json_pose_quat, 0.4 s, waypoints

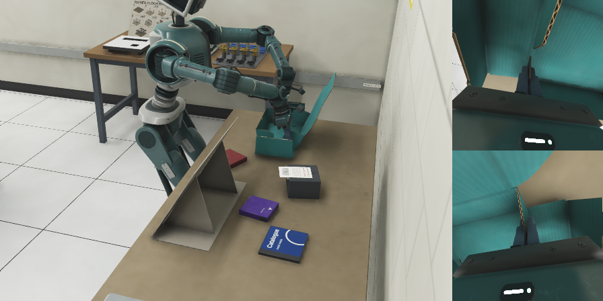R 543 -132 852, 31 0 -95, -1 -100 0, 2. L 461 113 846, -8 0 -100, 0 -100 0, 2. Base. Camera 740 -1988 1757, -22 86 -46, 97 25 1
{"right": {"position": [0.543, -0.132, 0.852], "rotation": [0.001, 0.988, -0.005, 0.156], "gripper": 0.002}, "left": {"position": [0.461, 0.113, 0.846], "rotation": [0.002, 0.999, -0.002, -0.042], "gripper": 0.002}, "base": [0.000, 0.000, 0.000]}

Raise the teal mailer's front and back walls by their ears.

{"right": {"position": [0.530, -0.134, 0.843], "rotation": [0.003, 0.951, -0.007, 0.309], "gripper": 0.000}, "left": {"position": [0.466, 0.114, 0.833], "rotation": [0.000, 0.993, -0.003, -0.116], "gripper": 0.000}}
